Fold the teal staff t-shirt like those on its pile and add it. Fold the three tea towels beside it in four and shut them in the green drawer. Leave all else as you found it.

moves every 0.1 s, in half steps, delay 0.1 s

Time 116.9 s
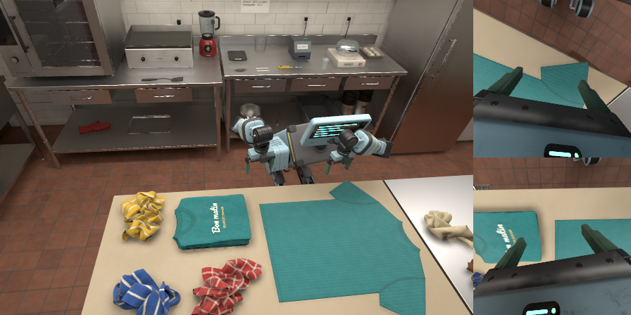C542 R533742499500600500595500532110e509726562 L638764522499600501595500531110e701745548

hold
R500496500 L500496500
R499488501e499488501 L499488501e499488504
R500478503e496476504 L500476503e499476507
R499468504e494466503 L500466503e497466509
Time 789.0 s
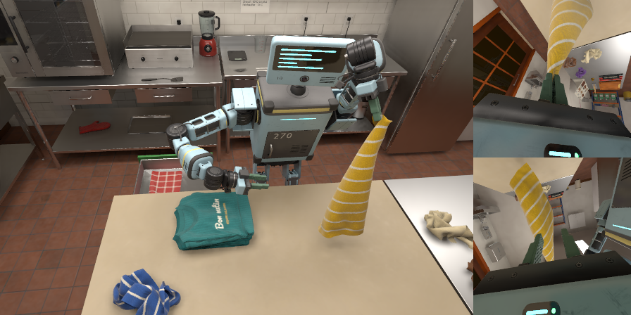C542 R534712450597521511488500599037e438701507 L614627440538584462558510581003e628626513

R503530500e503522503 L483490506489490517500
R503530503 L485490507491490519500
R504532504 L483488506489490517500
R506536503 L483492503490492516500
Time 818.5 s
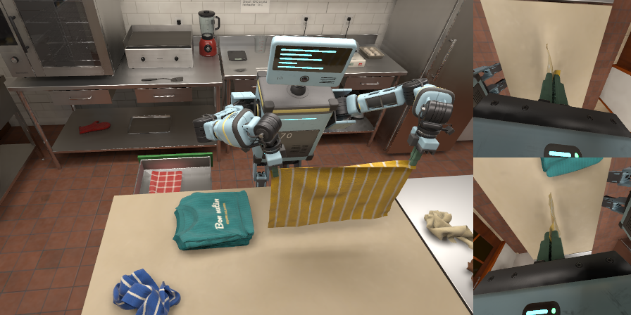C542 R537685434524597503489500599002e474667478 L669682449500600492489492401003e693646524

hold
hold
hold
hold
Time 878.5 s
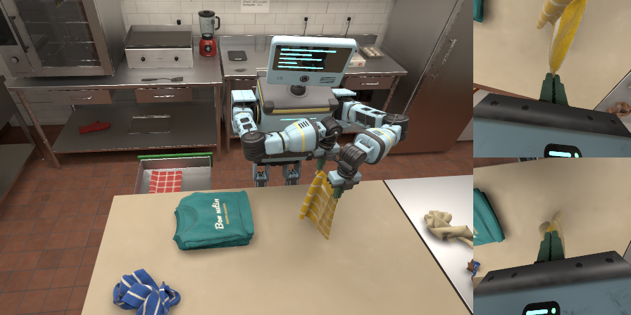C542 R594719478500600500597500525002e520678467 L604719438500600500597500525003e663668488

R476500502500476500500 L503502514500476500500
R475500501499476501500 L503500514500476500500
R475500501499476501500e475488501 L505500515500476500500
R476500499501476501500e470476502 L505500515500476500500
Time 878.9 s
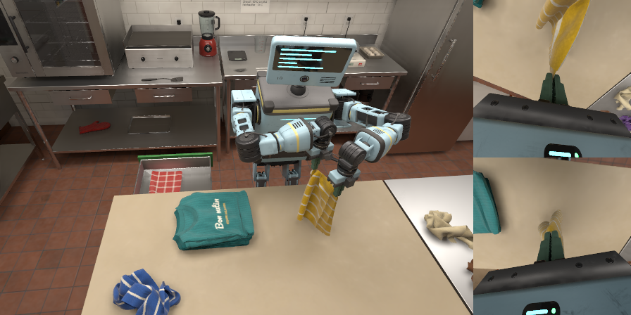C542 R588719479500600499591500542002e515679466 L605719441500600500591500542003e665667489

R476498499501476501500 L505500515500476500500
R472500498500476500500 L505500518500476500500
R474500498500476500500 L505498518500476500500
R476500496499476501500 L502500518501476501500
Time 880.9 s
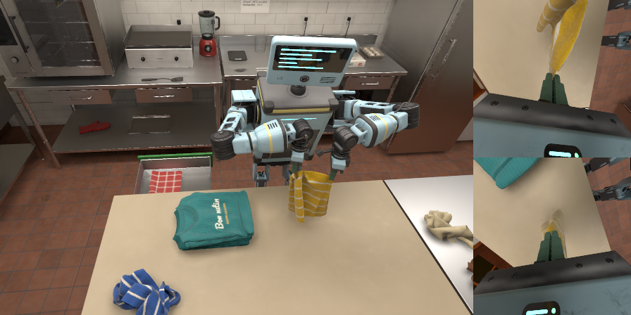C542 R565719473500600500521500598002e491679468 L605719465500600500520500598003e675659497

R490498490500476500500 L492500526500476500500
R488498489499476501500 L491500524500476500500e493480507
R487500490499476501500 L491498524500476500500e492482506
R488500492500478500500e487492505 L491498524500478500500e496488504
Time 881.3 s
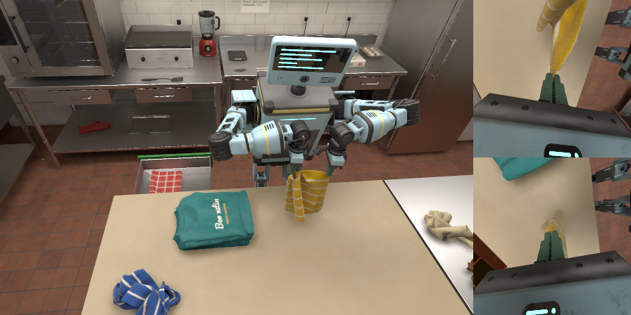C542 R562719471500600499502501600002e488680469 L603719470500600500502500600003e674656498

R493500493500482500500e489482506 L489500520500482500500
R497500494500486500500e492482506 L493500516500486500500
hold
hold
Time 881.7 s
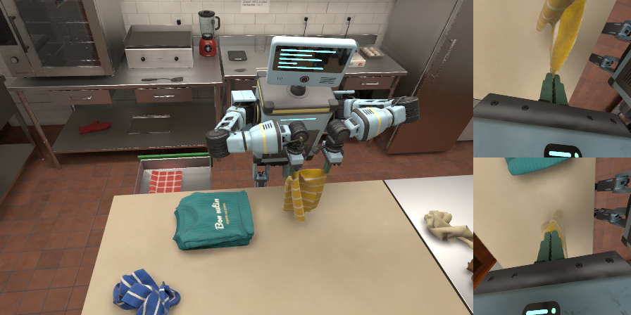C542 R561719470500600500489500599002e486678470 L602719474500600500489500599003e673654499

R500500500
hold
hold
hold
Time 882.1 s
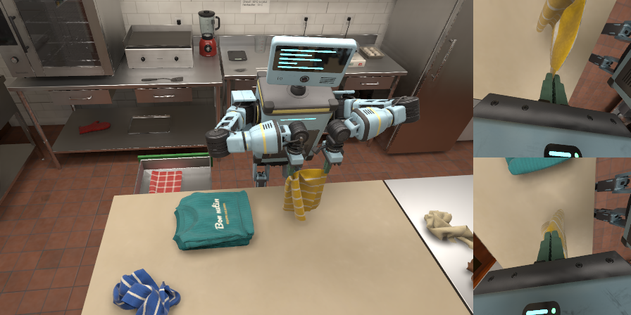C542 R561719470500600500489500599002e486678470 L602719474500600500489500599003e674654499

hold
hold
hold
hold
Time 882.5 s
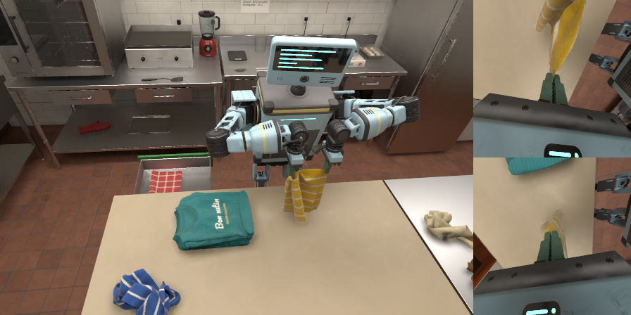C542 R561719470500600500489500599002e486678470 L602719474500600500489500599003e674654499

hold
hold
hold
hold
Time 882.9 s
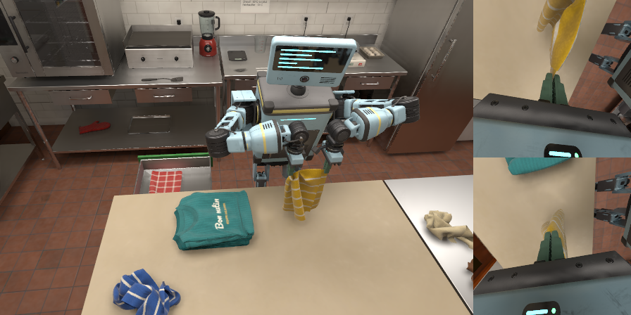C542 R561719470500600500489500599002e486678470 L602719474500600500489500599003e674654499

hold
hold
hold
hold
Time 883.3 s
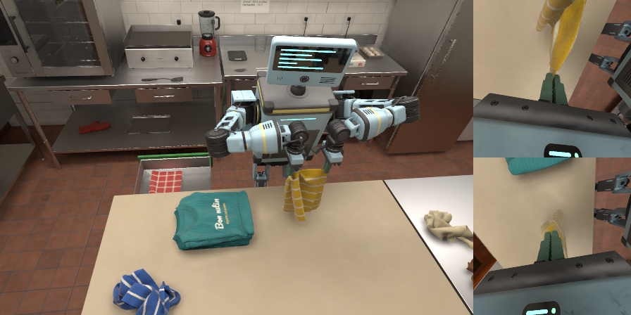C542 R561719470500600500489500599002e486678470 L602719474500600500489500599003e674654499

hold
hold
hold
hold
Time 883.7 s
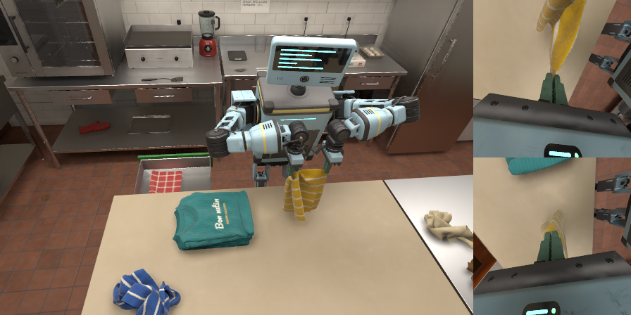C542 R561719470500600500489500599002e486678470 L602719474500600500489500599003e674654499

hold
hold
hold
R500502500499506501500
R500504500500512503500 L500498500
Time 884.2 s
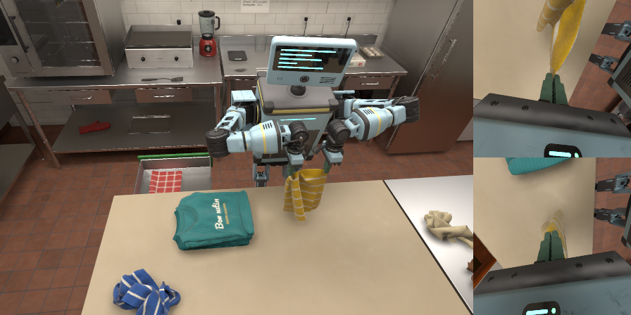C542 R561719470500600500489500599002e486678470 L602719474500600500489500599003e674654499

R500504500499520504500 L500494500
R500506500499526504500 L500492500
R500508500499528504500 L500492500
R501508499499528504500 L500494500
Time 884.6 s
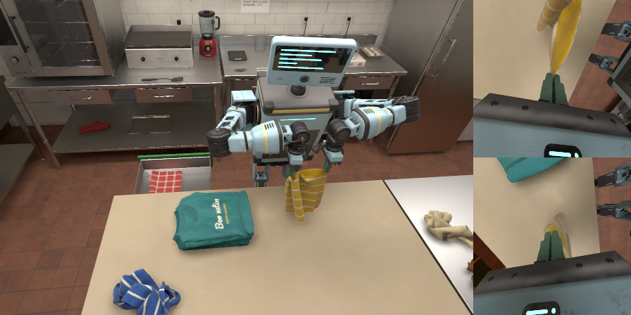C542 R561720470497600499504501600002e487677470 L602718474500600500489500599003e674653499

R501508499497528506500 L500494500
R500508500497528506500 L500494500
R500508500499530504500 L500492500
R500506500497528503500 L500492500
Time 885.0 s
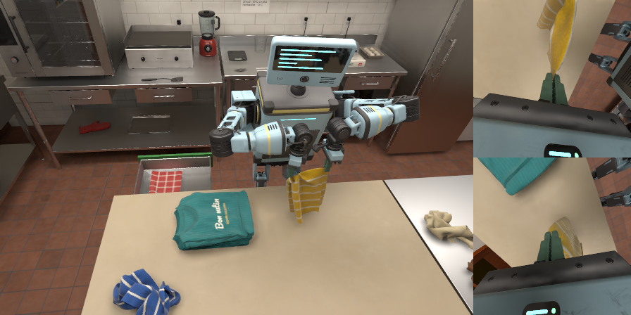C542 R561722470493600499525503597002e489676469 L602716474500600500489500599003e674653500

R500504500497522503500
R500504500499516504500 L500498500
R500504500500510503500 L500498500
hold
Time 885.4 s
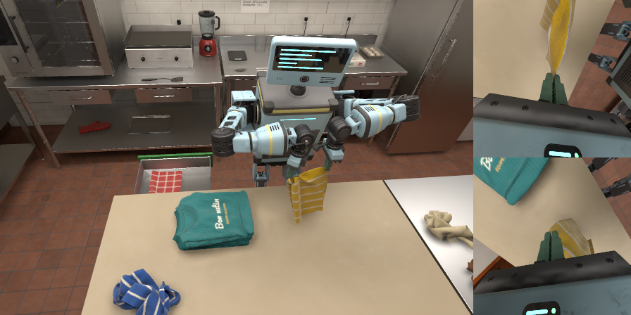C542 R561723470490599499542506591002e491676469 L602715474500600500489500599003e674652500

hold
hold
hold
hold
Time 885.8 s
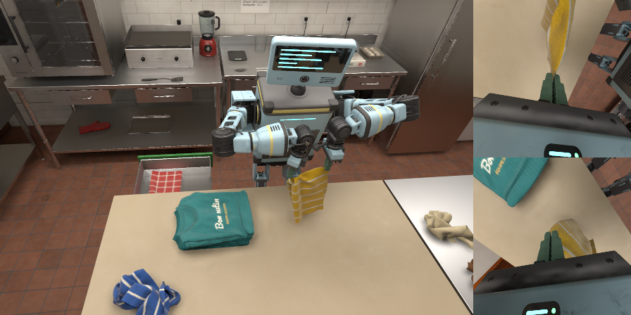C542 R561723470489599499543506590002e491676469 L602715474500600500489500599003e674652500

hold
hold
hold
hold
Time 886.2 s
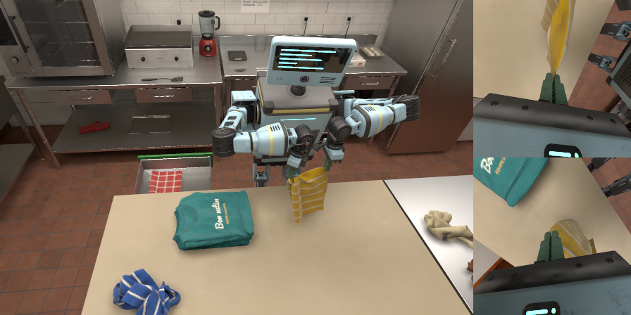C542 R561723470489599499543506590002e491676469 L602715474500600500489500599003e674652500

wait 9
B499500500
B494498500
B485495500
B476492500
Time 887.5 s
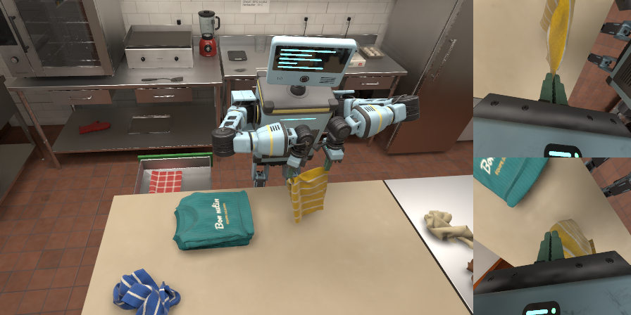C542 R560723471489599499543505590002e491676470 L601715475500600500489500599003e673652501

B467489500
B460487500
R499500504 B453485500
B448482501
